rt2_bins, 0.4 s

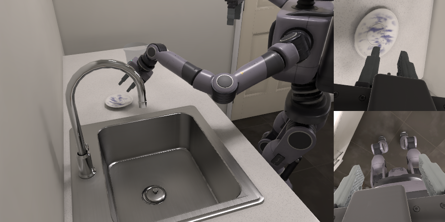R 341 3 1183, 0 0 -100, 0 -100 0, 94. L 634 472 1003, 65 15 -74, 72 18 67, 32. Camera -22 1322 1549, 41 -74 -54, -88 -47 -3

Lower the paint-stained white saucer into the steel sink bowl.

0 128 128 128 128 128 128 0 113 124 104 127 129 131 168
